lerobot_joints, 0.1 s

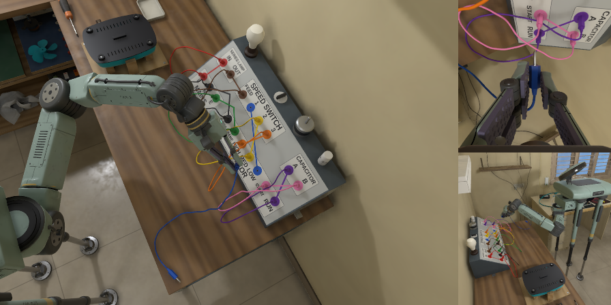R joints -63 98 63 103 -120 -66 -123, 754 -69 224, 35 -68 -64, 88 0 48, 13. Torso joints 560. Base. Camera 531 -303 1008, 26 31 -91, 88 -46 10
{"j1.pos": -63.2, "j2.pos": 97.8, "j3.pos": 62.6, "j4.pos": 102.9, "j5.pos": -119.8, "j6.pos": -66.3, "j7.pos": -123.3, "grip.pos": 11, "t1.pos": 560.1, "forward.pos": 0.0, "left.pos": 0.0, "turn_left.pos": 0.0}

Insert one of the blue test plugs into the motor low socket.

{"j1.pos": -61.8, "j2.pos": 87.0, "j3.pos": 65.6, "j4.pos": 105.3, "j5.pos": -114.4, "j6.pos": -56.0, "j7.pos": -118.6, "grip.pos": 7, "t1.pos": 560.2, "forward.pos": 0.0, "left.pos": 0.0, "turn_left.pos": 0.0}
